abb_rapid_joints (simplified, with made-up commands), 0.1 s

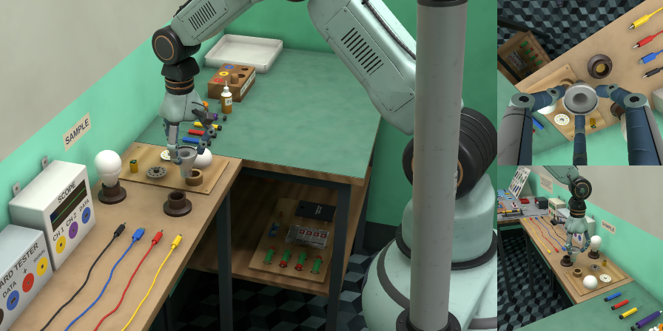R joints 1 35 89 0 49 -48, 543 -8 116, 0 0 -100, 67 74 0, 51, tips 0 -33 146, 30 17 146, -29 16 146. Torso joints 286. Camera -241 869 828, 48 -69 -54, -82 -57 0
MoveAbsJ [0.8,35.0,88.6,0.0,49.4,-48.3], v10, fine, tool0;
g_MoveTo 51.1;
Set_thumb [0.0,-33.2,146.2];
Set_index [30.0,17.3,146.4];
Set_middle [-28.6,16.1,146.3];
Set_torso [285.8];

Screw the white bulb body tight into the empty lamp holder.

MoveAbsJ [-1.1,34.1,90.2,-0.4,48.5,-55.2], v150, fine, tool0;
g_MoveTo 36.4;
Set_thumb [0.0,-22.5,143.1];
Set_index [16.4,8.8,142.0];
Set_middle [-17.4,9.5,142.8];
